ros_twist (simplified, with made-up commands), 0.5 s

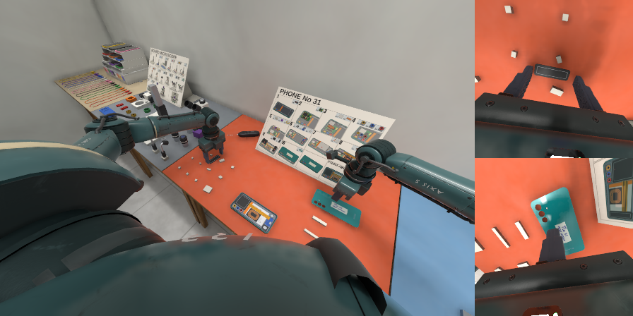R 501 -129 70, 0 0 -100, 95 -30 0, 0. L 502 375 20, 0 0 -100, 96 -29 0, 72. Base. Head 28 47. Camera 100 38 559, 60 32 -73, 47 -88 0

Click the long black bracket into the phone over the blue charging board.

right_twist: {linear: {x: 0.015, y: -0.033, z: 0.002}, angular: {x: 0.00, y: 0.00, z: 0.32}}
right_gripper: {position: 0.000}
left_twist: {linear: {x: 0.000, y: 0.000, z: 0.000}, angular: {x: 0.00, y: 0.00, z: 0.00}}
left_gripper: {position: 0.072}
cmd_vel: {linear: {x: 0.000, y: 0.000}, angular: {z: 0.000}}
head: {pan: 0.00, tilt: 0.00}
